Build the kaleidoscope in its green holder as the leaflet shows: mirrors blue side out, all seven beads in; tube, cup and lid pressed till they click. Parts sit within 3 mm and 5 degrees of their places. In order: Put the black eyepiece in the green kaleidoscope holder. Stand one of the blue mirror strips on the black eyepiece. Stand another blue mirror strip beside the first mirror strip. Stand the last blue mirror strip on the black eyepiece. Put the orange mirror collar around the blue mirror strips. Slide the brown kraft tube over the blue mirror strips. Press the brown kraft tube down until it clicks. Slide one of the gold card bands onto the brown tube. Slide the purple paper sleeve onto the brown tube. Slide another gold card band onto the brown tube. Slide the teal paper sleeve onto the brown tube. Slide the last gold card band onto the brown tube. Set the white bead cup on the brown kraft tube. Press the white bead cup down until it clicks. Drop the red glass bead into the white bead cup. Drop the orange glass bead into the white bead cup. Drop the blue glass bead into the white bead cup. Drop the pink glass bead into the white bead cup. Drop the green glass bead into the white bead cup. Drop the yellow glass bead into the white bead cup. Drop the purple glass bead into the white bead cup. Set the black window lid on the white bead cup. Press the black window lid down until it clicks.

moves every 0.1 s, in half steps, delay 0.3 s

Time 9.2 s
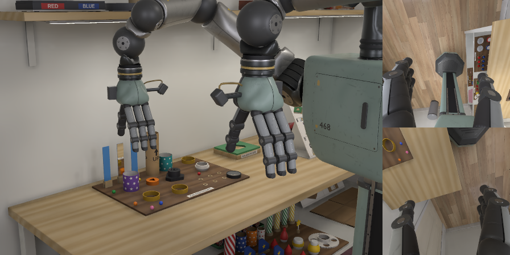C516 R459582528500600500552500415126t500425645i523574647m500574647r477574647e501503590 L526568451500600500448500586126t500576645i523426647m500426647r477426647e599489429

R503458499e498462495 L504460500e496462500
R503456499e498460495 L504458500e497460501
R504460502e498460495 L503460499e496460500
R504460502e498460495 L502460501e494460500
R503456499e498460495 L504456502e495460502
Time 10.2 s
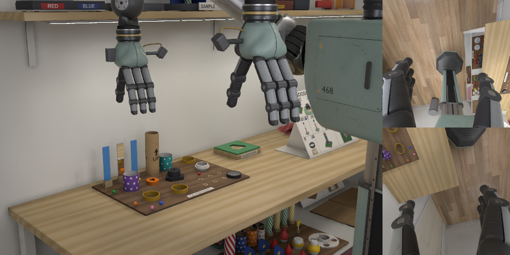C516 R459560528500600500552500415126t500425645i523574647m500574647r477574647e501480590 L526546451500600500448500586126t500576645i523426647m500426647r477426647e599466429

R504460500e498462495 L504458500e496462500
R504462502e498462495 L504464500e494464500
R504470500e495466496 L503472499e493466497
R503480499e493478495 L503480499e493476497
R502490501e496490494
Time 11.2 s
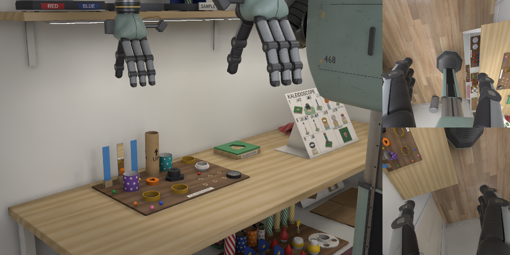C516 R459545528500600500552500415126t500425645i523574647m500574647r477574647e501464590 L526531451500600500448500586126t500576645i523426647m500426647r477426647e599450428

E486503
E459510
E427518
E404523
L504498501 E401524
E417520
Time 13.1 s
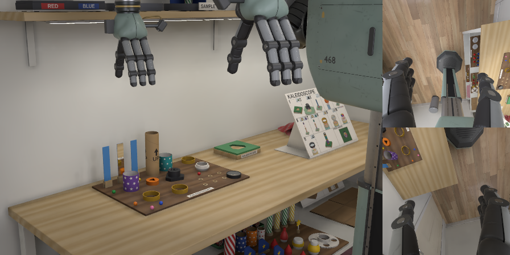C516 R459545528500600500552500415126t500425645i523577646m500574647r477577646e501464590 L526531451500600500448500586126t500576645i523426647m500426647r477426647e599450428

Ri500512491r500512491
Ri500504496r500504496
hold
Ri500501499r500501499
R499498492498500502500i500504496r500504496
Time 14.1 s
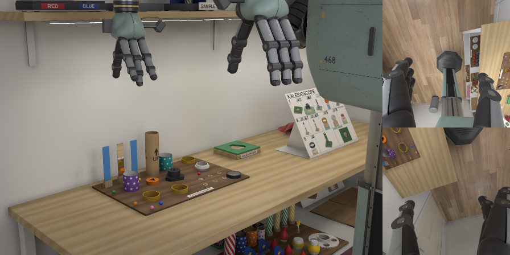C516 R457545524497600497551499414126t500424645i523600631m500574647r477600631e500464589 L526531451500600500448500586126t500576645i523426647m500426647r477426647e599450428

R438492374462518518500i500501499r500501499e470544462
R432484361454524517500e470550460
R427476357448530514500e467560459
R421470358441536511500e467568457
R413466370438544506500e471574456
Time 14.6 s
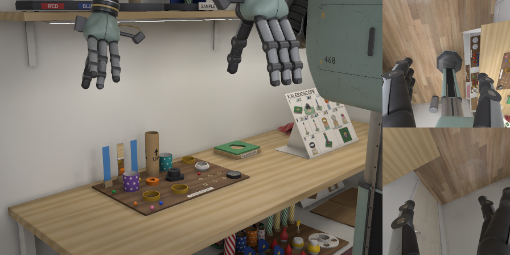C516 R441544495482594473541482411126t500424645i523603629m500574647r477603629e494472581 L526531451500600500448500586126t500576645i523426647m500426647r477426647e599450428

R406466387433550500500e473580458
R400470416432556494500e478582465
R390478444432560490500e480590463
R387494477435562486500e487590468
R386514510438564481500e491588471
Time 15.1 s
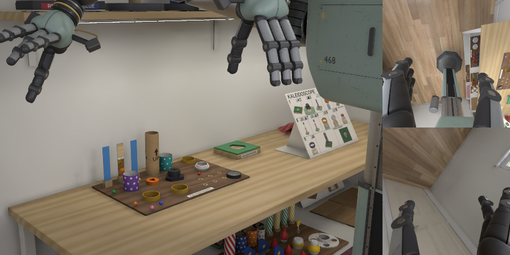C516 R417536459460568439508436424126t500424645i523603629m500574647r477603629e487489569 L526531451500600500448500586126t500576645i523426647m500426647r477426647e599450428

R392530535442564481500e497582478
R405546553451562481500e501574480
R419558563457556482500e503572483
R434564569463552483500
R450558567471544484500
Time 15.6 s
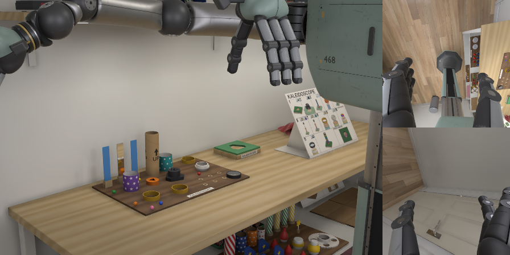C516 R385539458431542441463410479126t500424645i523603629m500574647r477603629e483512561 L526531451500600500448500586126t500576645i523426647m500426647r477426647e599449428

R466548554478534489500
R481534537487522494500
R495516519493510497500
hold
hold
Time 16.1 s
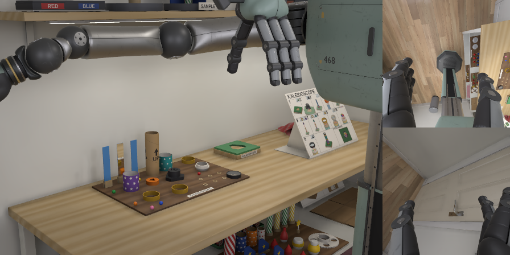C516 R369555475417539461450416522126t500424645i523603629m500574647r477603629e484526559 L526531451500600500448500586126t500576645i523426647m500426647r477426647e599450428

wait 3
R506496501
R508494501
R509496503
hold
hold
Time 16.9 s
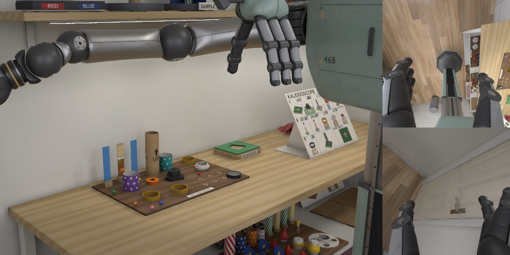C516 R369556476416539462450417525126t500424645i523603629m500574647r477603629e484527560 L526531451500600500448500586126t500576645i523426647m500426647r477426647e599450428

hold
R506496499
R508498497
R511500492498500498500
R518502485496500499500
R525504476493500497500e506518485
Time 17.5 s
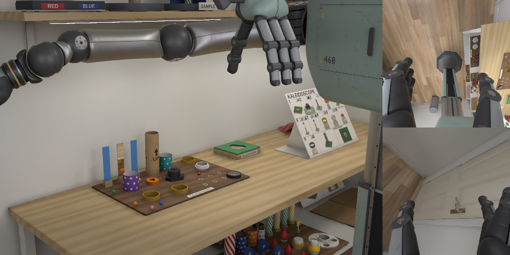C516 R369556476416539462450417525126t500424645i523603629m500574647r477603629e484528560 L526531451500600500448500586126t500576645i523426647m500426647r477426647e599450428

R528506473491500495500e508528485
R532506469489500496500e507528483
R536506468487502494500e510530486
R538504470483502493500e510534488
R540502472481502493500e511538490
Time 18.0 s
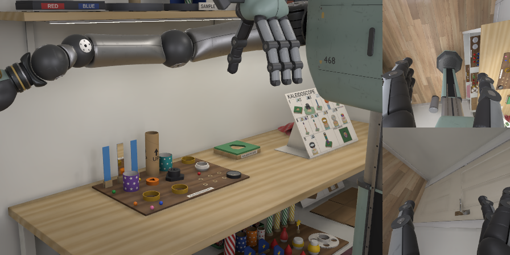C516 R374557471418540460447421530126t500424645i523603629m500574647r477603629e485532560 L526531451500600500448500586126t500576645i523426647m500426647r477426647e599450428

R539500476480506491500e514540488
R538498484480508489500e516544487
R534496495478510489500e519548493
R530496510476512488500e521552495
R526496524475514484500e526554498
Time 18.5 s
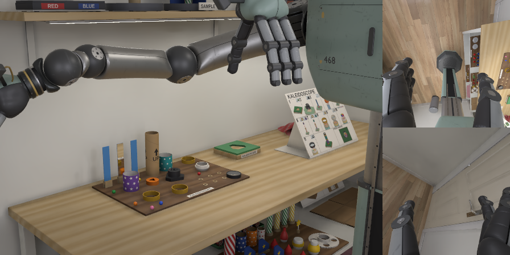C516 R384559463419539456442432545126t500424645i523603629m500574647r477603629e488542559 L526531451500600500448500586126t500576645i523426647m500426647r477426647e599450428

R519496544475518484500e526554500
R512502563475522482500e531558503
R507508582475524482500e533558505
R504514603475528480500e538558508
R505522621476532477500e540556512
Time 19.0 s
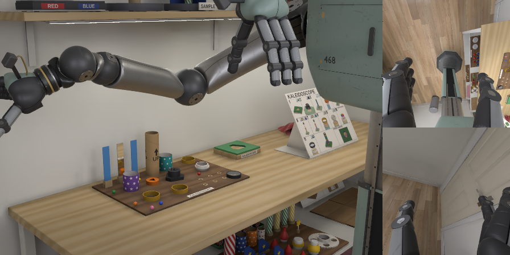C516 R390559470419541458442453566126t500424645i523603629m500574647r477603629e494557560 L526531451500600500448500586126t500576645i523426647m500426647r477426647e599450428

R506534643478534475500e543556516
R509544661478536475500e547556519
R517552677480538475500e552554522
R529560686482540474500e553550526
R543566698484542474500e555548530
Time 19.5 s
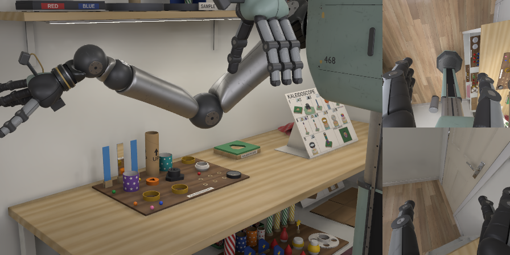C516 R391566503419551471457483589126t500424645i523603629m500574647r477603629e506574563 L526531451500600500448500586126t500576645i523426647m500426647r477426647e599450428

R557568700486542476500e558544532
R572570703488542476500
R587564695490542477500
R600560691492542477500
R611552681493540479500
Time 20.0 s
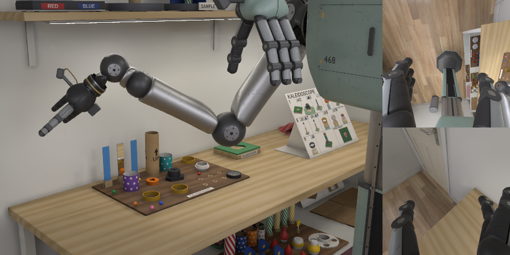C516 R402585557426567491493505600126t500424645i523603629m500574647r477603629e522589570 L526531451500600500448500586126t500576645i523426647m500426647r477426647e599450428

R622544671495538481500
R625534657497538482500
R630524644498536484500
R629514630500534486500
R622506611502530486500
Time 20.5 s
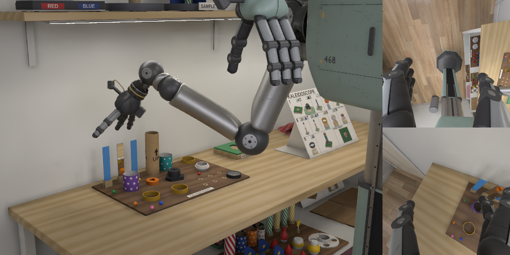C516 R432601609441580511531510595126t500424645i523603629m500574647r477603629e540598577 L526531451500600500448500586126t500576645i523426647m500426647r477426647e599450428

R614500594502526488500e548506533
R605494579500524490500
R593490565503522491500
R579490553503518493500
R567490542501514496500
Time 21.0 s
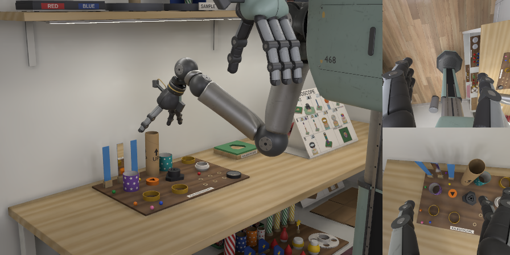C516 R467605641457587525558505581126t500424645i523603629m500574647r477603629e555601585 L526531452500600500448500586126t500576645i523426647m500426647r477426647e598450428

R553490530501510496500
R538492520501508496500
R522494511502506498500
R511496504
hold
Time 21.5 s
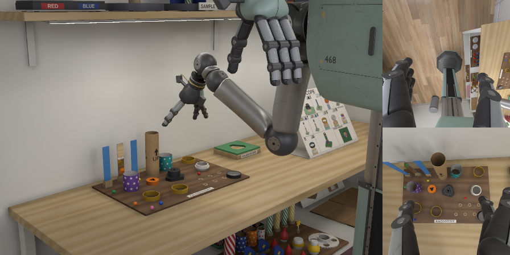C516 R486603654466588532569501572126t500424645i523603629m500574647r477603629e563602588 L526531451500600500448500586126t500576645i523426647m500426647r477426647e598450428

hold
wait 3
R500500498
hold
hold
hold
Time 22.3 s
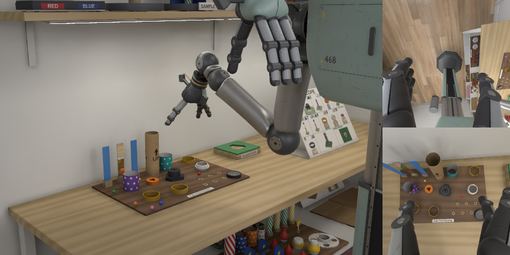C516 R488603655467588533570500571126t500424645i523603629m500574647r477603629e565602590 L526531451500600500448500586126t500576645i523426647m500426647r477426647e598450428

R498514502498510498500t500503500m500497500
R493534505493522497500t500507500m500494500
R489550508490532498500t500509500m500491500
R485560508490540498500t500511500m500490500
R483568509489546496500t500510500m500489500
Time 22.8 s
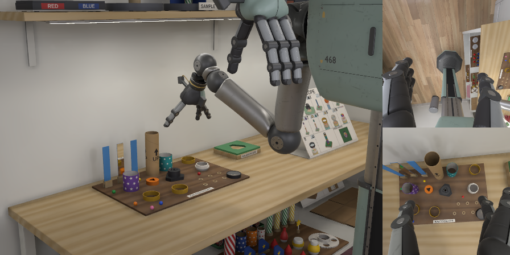C516 R487605655470589533574500567126t500426645i523603629m500572647r477603629e566602592 L526531451500600500448500586126t500576645i523426647m500426647r477426647e598450428

R483572509491546495500t500508500m500489500
R483572509493548497500t500506499m500489499
R485570510494548499500t500505499m500489499
R485570510496548499500t500506500m500489500
R485566508498544498500t500507500m500489500
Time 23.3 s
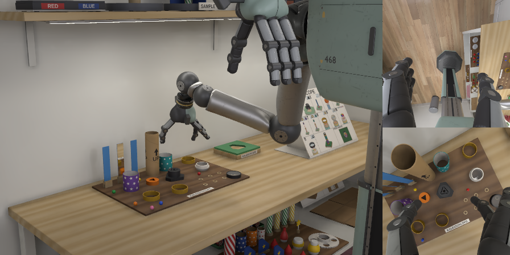C516 R482624657488593534595501532098t500440646i523603629m500556647r477603629e569598605 L526531452500600500448500586126t500576645i523426647m500426647r477426647e598450428

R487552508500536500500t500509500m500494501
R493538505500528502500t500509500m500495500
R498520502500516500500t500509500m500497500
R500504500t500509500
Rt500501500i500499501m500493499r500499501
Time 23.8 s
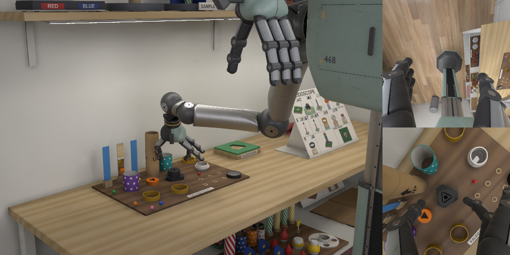C516 R478642660503594534600500492076t500448645i523603629m500542647r477603629e561595612 L526531451500600500448500586126t500576645i523426647m500426647r477426647e598450428

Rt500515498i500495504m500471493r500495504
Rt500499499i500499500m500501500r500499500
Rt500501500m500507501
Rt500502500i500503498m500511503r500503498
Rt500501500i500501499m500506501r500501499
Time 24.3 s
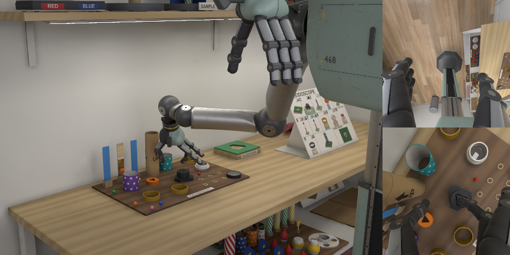C516 R478644660505594534599500487048t500460645i523601631m500525644r477601631e558594612 L526531451500600500448500586126t500576645i523426647m500426647r477426647e599450428

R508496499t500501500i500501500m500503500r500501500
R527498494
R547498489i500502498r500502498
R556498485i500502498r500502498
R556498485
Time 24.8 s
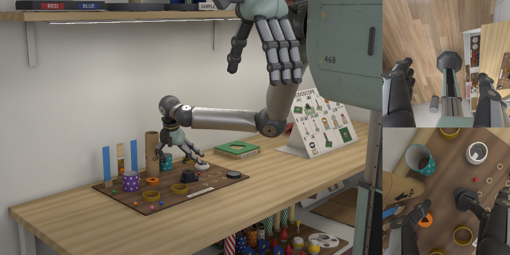C516 R479644660505594534599499487060t500460645i523601631m500538647r477601631e559594612 L526531451500600500448500586126t500576645i523426647m500426647r477426647e598450428

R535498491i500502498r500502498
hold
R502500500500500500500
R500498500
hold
